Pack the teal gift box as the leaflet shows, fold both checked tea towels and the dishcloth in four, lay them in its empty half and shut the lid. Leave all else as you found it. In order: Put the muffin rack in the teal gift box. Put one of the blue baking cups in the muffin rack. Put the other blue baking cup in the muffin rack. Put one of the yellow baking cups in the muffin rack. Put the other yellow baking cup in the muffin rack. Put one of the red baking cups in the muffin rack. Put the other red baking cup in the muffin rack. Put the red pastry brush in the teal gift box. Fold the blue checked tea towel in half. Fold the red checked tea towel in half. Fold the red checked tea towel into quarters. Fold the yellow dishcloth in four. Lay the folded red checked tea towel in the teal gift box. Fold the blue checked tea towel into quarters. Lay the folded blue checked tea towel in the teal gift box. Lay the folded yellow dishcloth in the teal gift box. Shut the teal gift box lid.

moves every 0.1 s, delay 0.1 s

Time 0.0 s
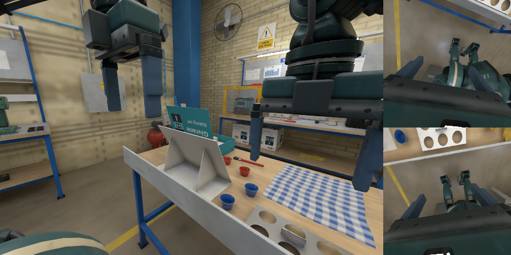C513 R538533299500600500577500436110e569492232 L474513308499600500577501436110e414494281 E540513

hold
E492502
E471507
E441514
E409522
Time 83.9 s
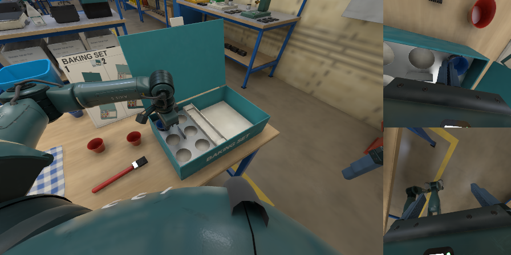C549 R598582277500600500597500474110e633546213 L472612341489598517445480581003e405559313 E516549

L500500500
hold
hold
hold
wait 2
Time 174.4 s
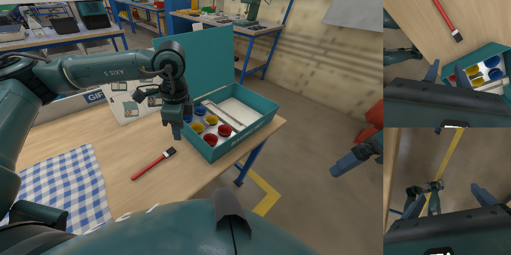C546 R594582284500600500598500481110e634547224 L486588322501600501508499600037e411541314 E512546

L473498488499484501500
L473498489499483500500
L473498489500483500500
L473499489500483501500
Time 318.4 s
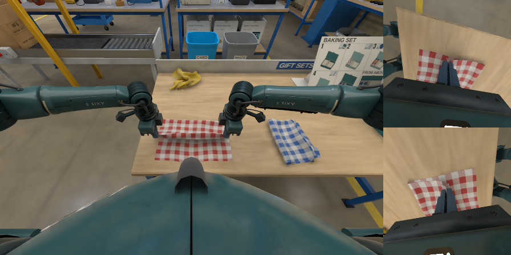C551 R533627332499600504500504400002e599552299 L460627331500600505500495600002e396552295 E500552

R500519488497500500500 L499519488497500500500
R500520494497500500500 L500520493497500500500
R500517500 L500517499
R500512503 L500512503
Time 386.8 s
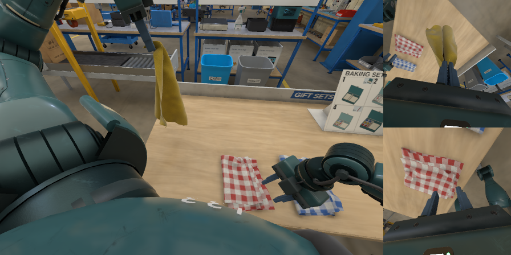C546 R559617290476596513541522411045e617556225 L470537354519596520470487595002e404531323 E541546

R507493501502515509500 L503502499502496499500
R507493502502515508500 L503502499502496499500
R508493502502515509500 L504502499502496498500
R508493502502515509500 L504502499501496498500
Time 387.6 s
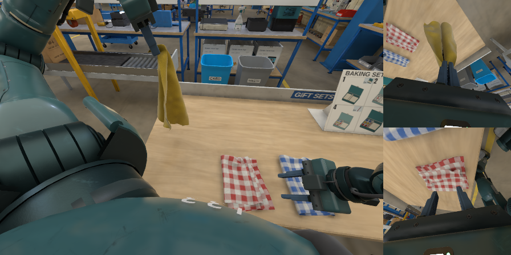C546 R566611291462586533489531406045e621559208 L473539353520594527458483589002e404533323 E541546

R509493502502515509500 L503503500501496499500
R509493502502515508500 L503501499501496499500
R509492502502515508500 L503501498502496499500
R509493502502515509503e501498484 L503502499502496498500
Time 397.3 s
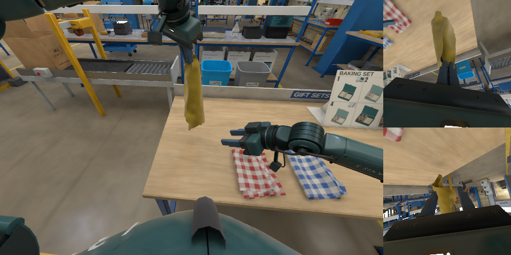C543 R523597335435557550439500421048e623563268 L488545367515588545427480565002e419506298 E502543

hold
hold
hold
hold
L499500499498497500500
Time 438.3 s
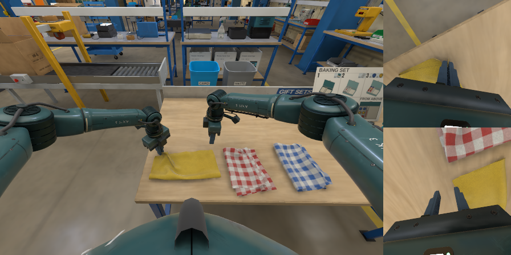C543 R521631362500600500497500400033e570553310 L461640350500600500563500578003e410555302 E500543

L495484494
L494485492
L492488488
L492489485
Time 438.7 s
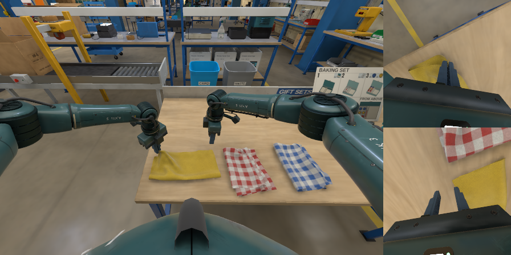C543 R521631362500600500497500400033e570553310 L458634347500600500563500578003e406552301 E500543

L493493484
L494496484
L495499483
L496500483
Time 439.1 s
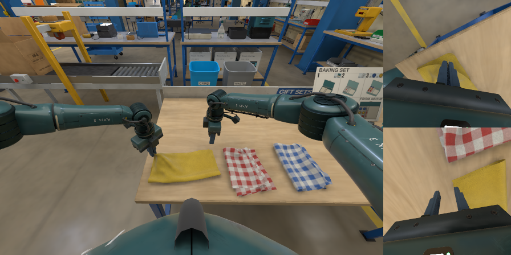C543 R521631362500600500497500400033e570553310 L455631339500600500563500578003e399549297 E500543

L498501486
L499501490
L500501494
hold
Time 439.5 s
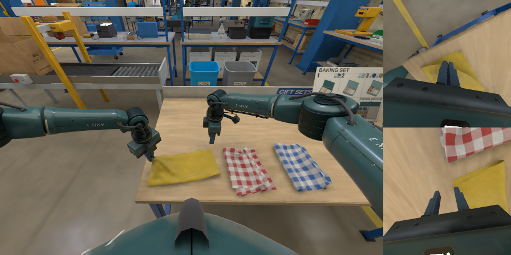C543 R521631362500600500497500400033e570553310 L455632334500600500563499578003e396549295 E500543

hold
hold
L502501505
L505503510
L508505513
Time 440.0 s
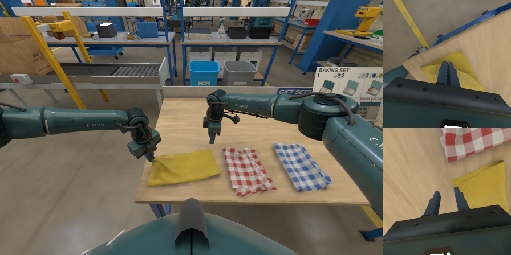C543 R521631362500600500497500400033e570553310 L455632335500600500563500578003e397550295 E500543

L509507514500500501500
L507508513
L505510511
L502512509
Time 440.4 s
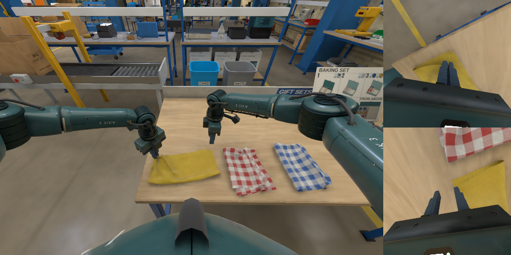C543 R521631362500600500497500400033e570553310 L458635341499600500563501578003e403552299 E500543

L501513506
L500512504
L500510502
hold
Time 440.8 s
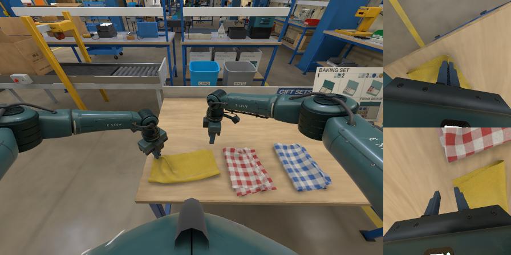C543 R521631362500600500497500400033e570553310 L459641344499600500563501578003e406556300 E500543

hold
L500500500
hold
L500500500500500500505
hold
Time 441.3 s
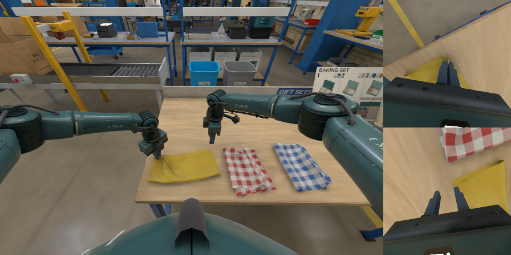C543 R521631362500600500497500400033e570553310 L459641344499600500563500578003e406556300 E500543

L500500500500500500512
hold
L500499500500499499514
L500498500
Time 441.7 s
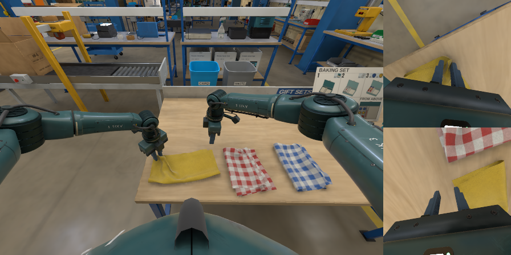C543 R521631362500600500497500400033e570553310 L459641344499600500563500578017e406556300 E500543

L500497500500500500510
L500494500500502500500
L500491499500503500505
L500487498500505500500
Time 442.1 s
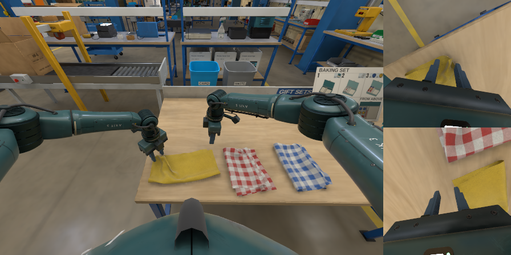C543 R521631362500600500497500400033e570553310 L459640344500600500563500577036e405555300 E500543

L500484498500506500504
L500481497500506500500
L500479497500506500500e497486500
L501482497500505500500
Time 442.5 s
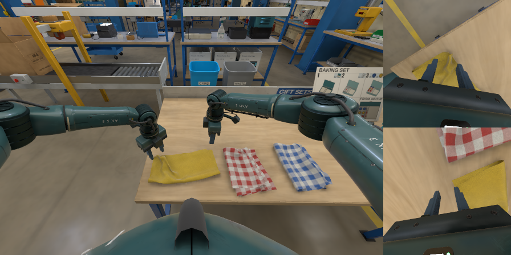C543 R521631362500600500497500400033e570553310 L459633343500600500569500572045e403551299 E500543

L500487497500503500500
L500493498
L500498500500500500503
hold
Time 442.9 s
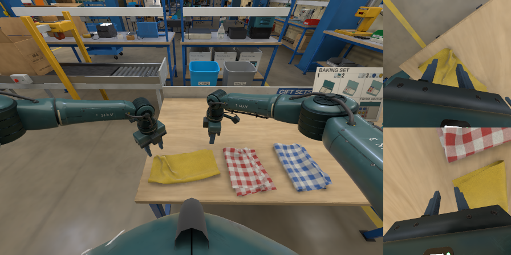C543 R521631362500600500497500400033e570553310 L459627342500600500573500569045e402548299 E500543

hold
hold
hold
R505497497500496500500 L500500498500503500500
R511493493500492500503 L501500497500505500500
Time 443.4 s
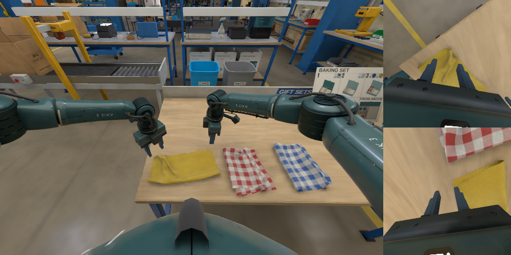C543 R521631362500600500497500400033e570553310 L459627342500600500573500569048e402548299 E500543

R517490490501488500500 L501500496500507500500
R520489488500484500500 L501500495500509500500
R521488487500483500500 L501501494500510499500
R520488486500483500504 L502501494500510499500
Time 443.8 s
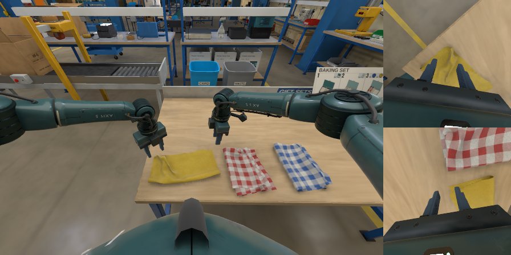C543 R528627358500600500515500401036e579550308 L459627340500600500580500561048e402548298 E500543

R519489486500483499500 L502501494500510500500
R519491486500483499500 L501502495500510500500
R518492485499483500500 L501502495500510499500
R517493485499483500503 L501502495501510499500
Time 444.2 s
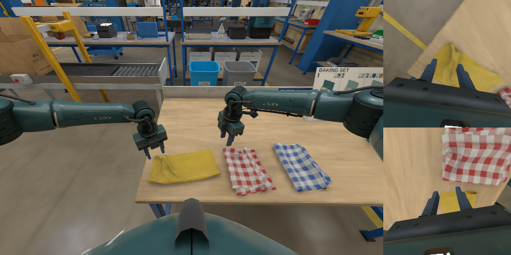C543 R537622351500600501543500410040e592545302 L460628337501600500589499546048e400548298 E500543

R516494485500483500500 L501503496501510500500
R515496485500483500500 L501503496500510500500
R515497484500483500500 L501503496500510499500
R515497484500483499503 L501504496500509499500
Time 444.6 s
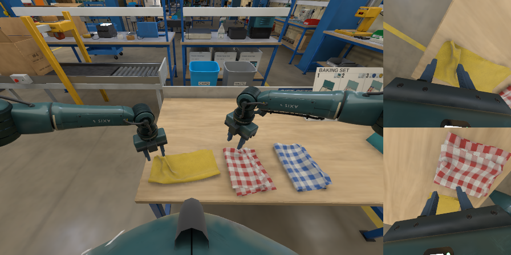C543 R543620346500600500562500422043e599544299 L461629336502600500594498534048e400548297 E500543

R514497484500483499500 L501504496500509500500
R513497483499483500500 L501504497500510500497
R512498483499483500500 L500505497500510499500
R512498483500483500500 L500506497500509499500
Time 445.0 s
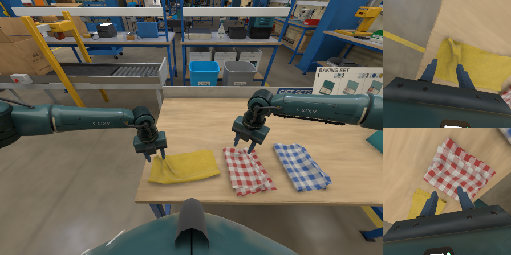C543 R550618337500600500582500443046e608543292 L461631334503600500598497517045e399550297 E500543

R511498482500483500500e513495487 L500507497501507500500
R511498482500483500503 L501510498501504500500
R510499482500483500500 L501515498
R510500482500483499500 L500519498
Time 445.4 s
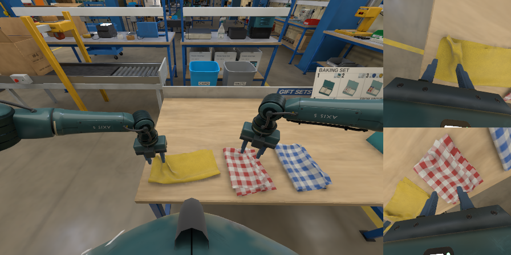C543 R555618331500600500593500464046e613541287 L461634333503600500600497509045e399551297 E500543

R507500486500487499500 L499517498
R504500490499491500500 L499512499
R502500495 L500507500
R501500499500499500500
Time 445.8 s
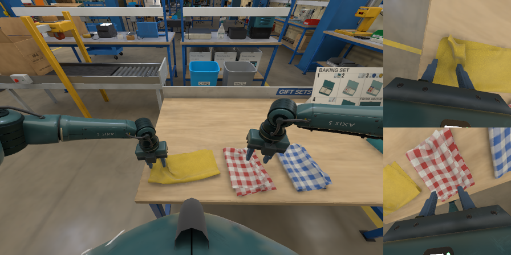C543 R558617324500600500599500484049e617541282 L461641332503600500600497509045e401555297 E500543

R500500500
hold
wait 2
L500501500
L500503500
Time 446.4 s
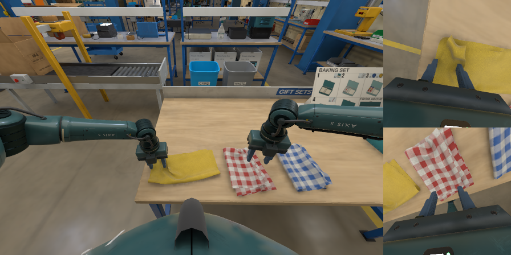C543 R558617324500600500599500484049e617541282 L461642332503600500600497509045e401555297 E500543

L500504500
L500504500
L500504500
L500504499500500500494
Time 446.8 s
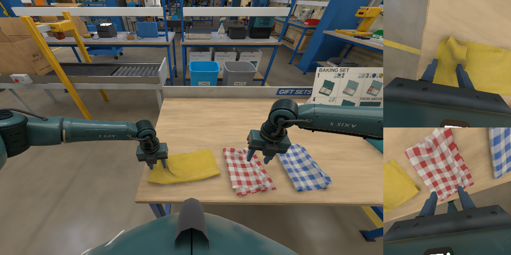C543 R558617324500600500599500484049e617541282 L461643332503600500600497509045e401556297 E500543

L501505499
L503504499499500500490
L504504499
L504504500500500499495
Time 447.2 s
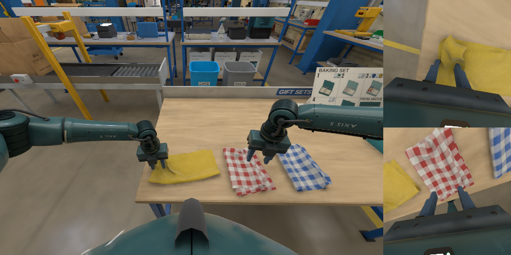C543 R558617324500600500599500484049e617542282 L461643333503600500600497509032e402556298 E500543

L504503499
L504503499500500500494
L505504499
L504504500500500499494
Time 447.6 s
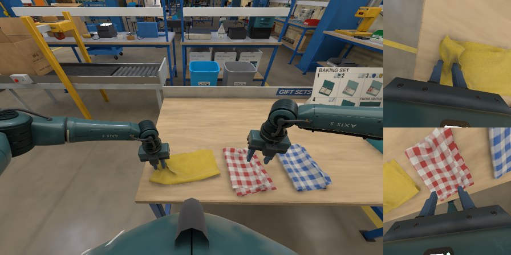C543 R558617324500600500599500484049e617541282 L463643333502600500600498509022e403556299 E500543

L504503499
L504504499500500500494
L504504499
L504503499500500499495
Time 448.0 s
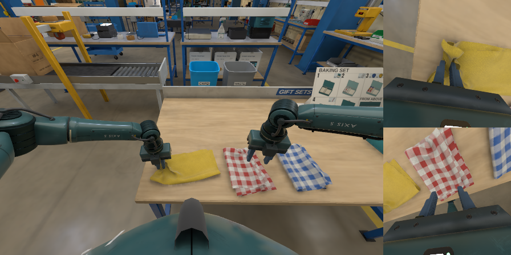C543 R558617324500600500599500484049e617541282 L465643333503600500600497509012e404556299 E500543

L504504500
L503504500
L502504499499500500500
hold
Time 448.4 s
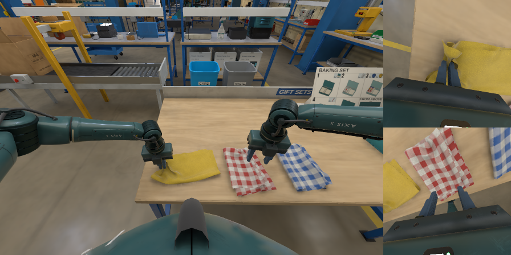C543 R558617324500600500599500484049e617541282 L466643333503600500600497509006e405557299 E500543

L501503499500500500500
hold
L500504499
hold
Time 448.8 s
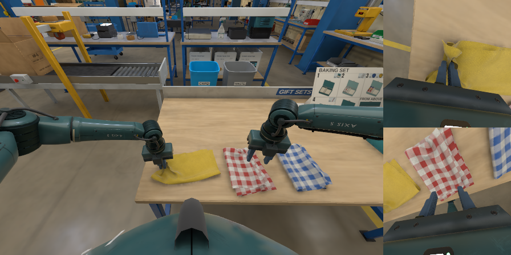C543 R558617324500600500599500484049e617541282 L466643333503600500600497509006e405557299 E500543

hold
hold
hold
hold
hold
L500503499
hold
L500504499
hold
hold
hold
hold
hold
hold
hold
hold
hold
L500503499
hold
L500504499
hold
hold
hold
hold
hold
hold
hold
hold
hold
hold
hold
L500503499
hold
L500504499
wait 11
L500503499
hold
L500504499
hold
